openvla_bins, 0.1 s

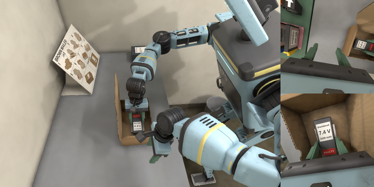R -17 140 926, 2 85 53, -100 6 -6, 51. L 43 225 684, -26 69 68, -10 -71 69, 60. Base. Camera 801, 0 -70 -72

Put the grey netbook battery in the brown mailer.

128 129 129 128 128 128 97 128 128 128 128 128 128 140 128 128 128
